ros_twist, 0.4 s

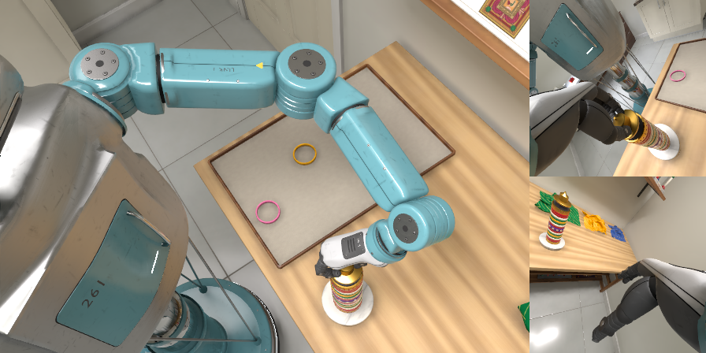R 526 -316 306, 0 0 -100, 99 15 0, 96, tips 15 -12 123, 21 106 124, 4 106 125. L 435 173 254, 0 0 -100, 89 45 0, 21, tips 16 -28 124, 21 -65 125, 4 -63 125. Base. Camera 536 -84 1119, -31 38 -87, 91 38 -15

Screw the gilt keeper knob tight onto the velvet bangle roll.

right_twist: {linear: {x: 0.000, y: 0.000, z: 0.000}, angular: {x: 0.00, y: 0.00, z: 0.00}}
right_gripper: {position: 0.096}
right_thumb: {thumb_x: 0.000, thumb_y: 0.000, thumb_z: 0.000}
right_index: {index_x: 0.000, index_y: 0.000, index_z: 0.000}
right_middle: {middle_x: 0.000, middle_y: 0.000, middle_z: 0.000}
left_twist: {linear: {x: 0.001, y: -0.001, z: 0.009}, angular: {x: -0.01, y: 0.02, z: 0.23}}
left_gripper: {position: 0.027}
left_thumb: {thumb_x: 0.000, thumb_y: 0.012, thumb_z: 0.001}
left_index: {index_x: 0.000, index_y: -0.014, index_z: 0.000}
left_middle: {middle_x: 0.000, middle_y: -0.011, middle_z: 0.001}
cmd_vel: {linear: {x: 0.000, y: 0.000}, angular: {z: 0.000}}
